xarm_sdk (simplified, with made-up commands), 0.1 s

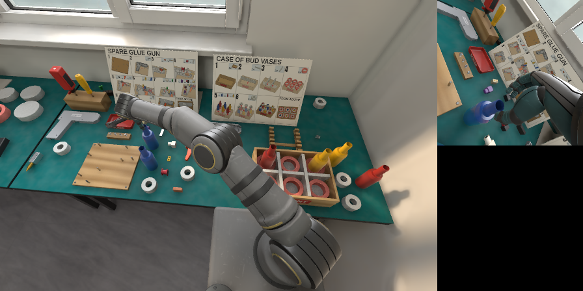R 478 501 168, 0 0 -100, 92 38 0, 40, tips 12 13 105, 18 66 105, 4 66 105. Base. Head 4 57. Camera 9 165 770, 54 4 -84, 7 -100 0
arm.set_servo_cartesian([477.9, 500.8, 168.2, -179.8, 0.1, 112.6])
arm.set_gripper_position(422)
arm.move_thumb(12.2, 12.9, 104.8)
arm.move_index(18.1, 65.6, 104.9)
arm.move_middle(3.6, 65.5, 105.0)
base.move(0.0, 0.0, 0.0)
head.move(4.2, 57.4)

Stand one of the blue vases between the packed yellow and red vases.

arm.set_servo_cartesian([477.9, 500.7, 147.5, -179.8, 0.0, 112.6])
arm.set_gripper_position(418)
arm.move_thumb(12.3, 12.9, 104.8)
arm.move_index(18.0, 65.6, 104.9)
arm.move_middle(3.9, 65.3, 105.0)
base.move(0.0, -0.1, 0.0)
